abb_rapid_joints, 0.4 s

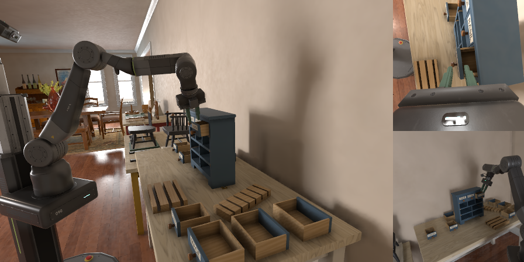R joints -24 40 48 26 86 -107, 612 289 1108, -9 43 -90, 76 61 22, 28. Torso joints 431. Base. Camera 975 -555 1252, -38 90 -21, 93 38 -4
MoveAbsJ [-24.1,39.7,48.2,25.8,86.5,-107.4], vmax, fine, tool0;
g_MoveTo 27.6;
Set_torso [430.9];
Set_base [0.0,0.0,0.0];

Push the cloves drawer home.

MoveAbsJ [-27.7,25.6,76.0,20.0,46.2,-113.2], vmax, fine, tool0;
